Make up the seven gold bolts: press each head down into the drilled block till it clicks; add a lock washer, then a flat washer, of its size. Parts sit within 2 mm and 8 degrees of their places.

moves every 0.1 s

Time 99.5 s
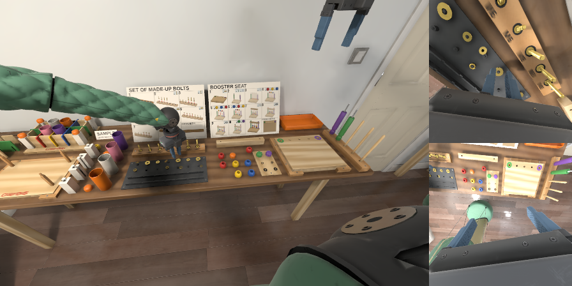C542 R582526382500600500591500541110e668490290 L455646389500600500564500577021e375523316

L551496482500457499500
L550497483500462500500
L548499484500468500500
L537501487500480500500
L526502491500490499500
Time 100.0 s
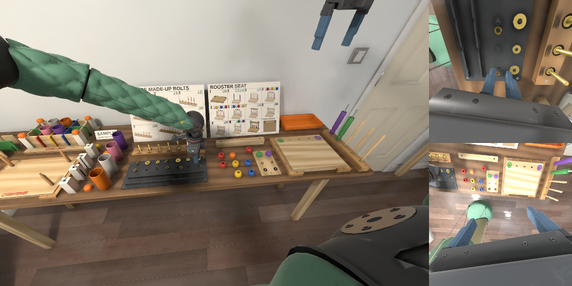C542 R582526382500600500591500541110e667489290 L480646381499600500508500600021e393517324

L512502495
hold
L499498498
hold
L500500499
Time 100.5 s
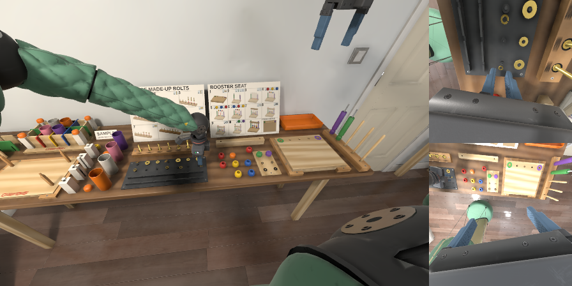C542 R582526382500600500591500541110e668489290 L483646380500600500506500600021e395518325

L500508499e507508505
L499516499e509513507
L499517498e508515507
L499513498e505515506
L500507499e504513505
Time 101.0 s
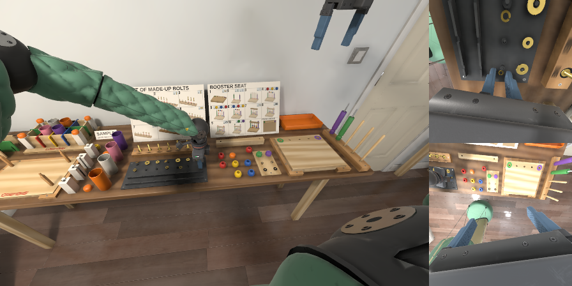C542 R582526382500600500591500541110e667489290 L483653380500600499506501600021e397521327

Le504510504
hold
L499499499
hold
L499499499
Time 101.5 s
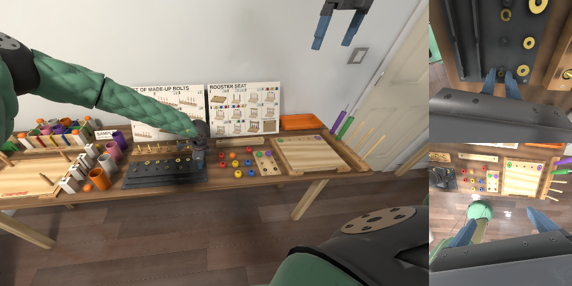C542 R582526382500600500591500541110e667489290 L483654380500600500506500600021e397522327

hold
hold
L499500499
hold
hold
L499500499500500501493
L499499499500500501489
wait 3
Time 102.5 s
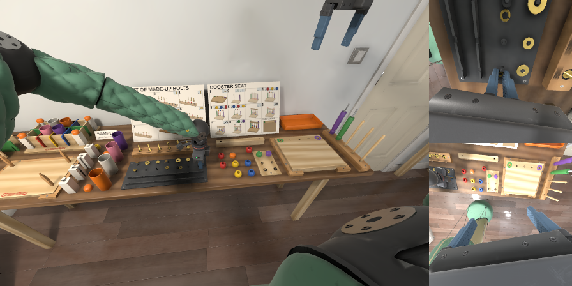C542 R582526382500600500591500541110e667489290 L483654380500600500506500600011e397522327

L500489498
L497479499500502500500
L485473505501513500500
L472474511500525500494
L460478517500536500494
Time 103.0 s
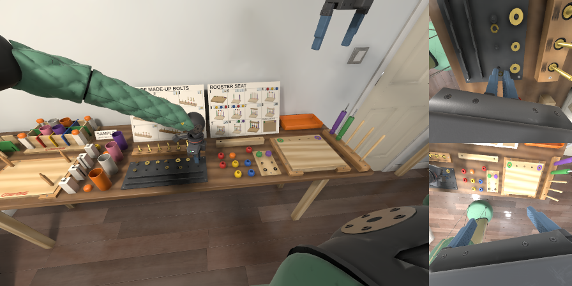C542 R582526382500600500591500541110e667489290 L477645383500600500523500597011e390518323

L454484520500542500494e466514488
L450487522500545500500e467517488
L451487522500545500500e470516488
L453487520500544500500e474516489
L454487521500543500500e477517490
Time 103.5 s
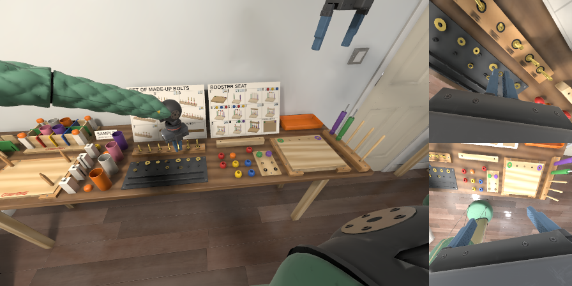C542 R582526382500600500591500541110e668489290 L453638394500600500585500553011e373524315

L459490524500538500500e485518495
L467495527500530501500
L481501524501517501500
L492506519
L498506509
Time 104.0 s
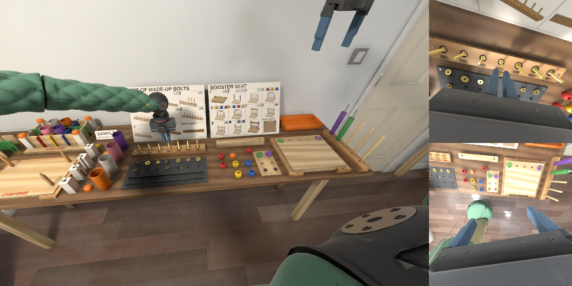C542 R582526382500600500591500541110e668490290 L439638406500600500599500512011e368531314

L500504502
L500503498
L499503498
L499503499
L500504499
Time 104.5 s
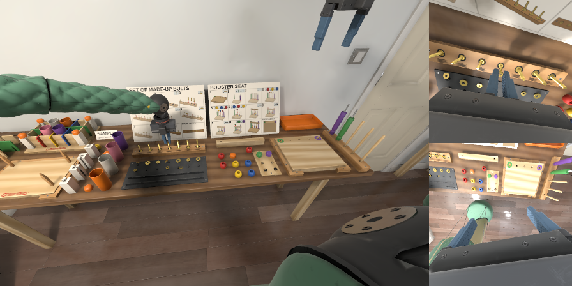C542 R582526382500600500591500541110e668490290 L439640407500600500599500512011e369532314

hold
hold
hold
hold
L499507499
L499516499
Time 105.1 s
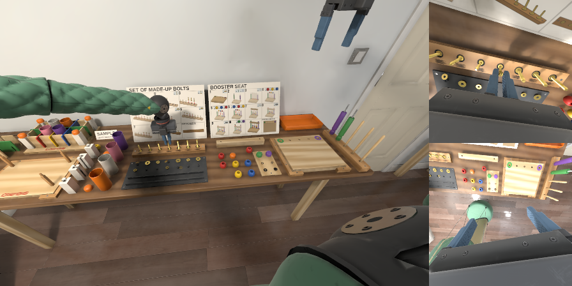C542 R582526382500600500591500541110e668490290 L439642407500600500599500512011e369533315

L500520498
L500516499
L500510499
L500504498500500500510e507506505
hold
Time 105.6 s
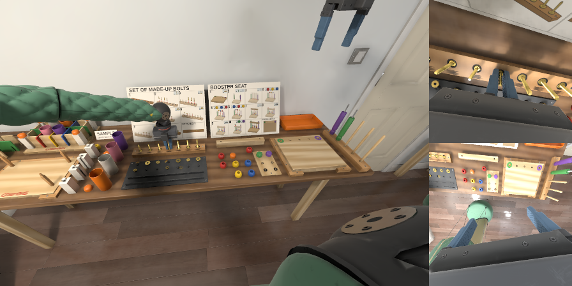C542 R582526382500600500591500541110e668490290 L439650407500600500599500512011e370538316

hold
hold
L499499499
hold
hold
hold
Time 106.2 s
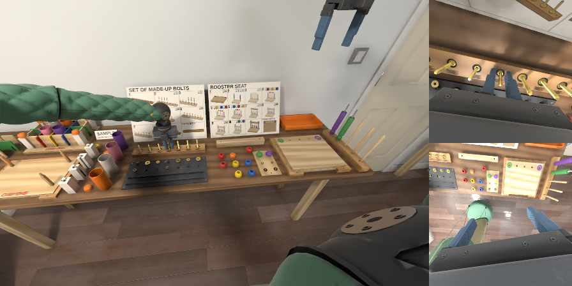C542 R582526382500600500591500541110e668490290 L439650407500600500599500512021e370537316

L501494490500500500503
L500491480
L490489470
L479490464
L467492464e471490476
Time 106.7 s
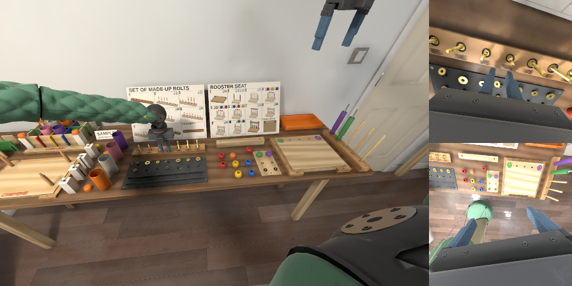C542 R582526382500600500591500541110e668490290 L435647396500600500599500512024e362533310

L460495465
L457496466
L458497466
L459497467e471497470
L461498469e474497471
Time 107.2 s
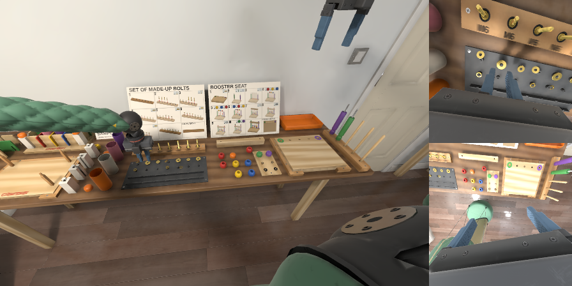C542 R583526382500600500591500541110e669490290 L415645379500600500599500512024e345528293

L470500475e481502479
L479503482e488504487
L489502491
hold
hold
